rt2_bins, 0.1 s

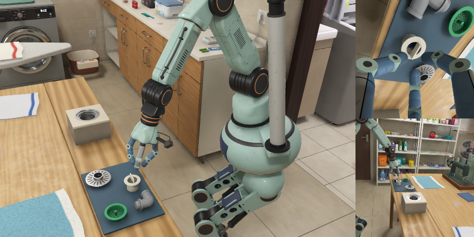R 376 307 114, 25 17 -95, 88 38 30, 23, tips 0 -20 146, 17 10 146, -17 10 146. Base. Camera 290 1215 831, -4 -86 -51, -100 3 3

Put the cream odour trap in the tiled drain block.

0 130 129 126 125 134 128 213 128 128 128 128 128 128 128 128 128 128 128 128
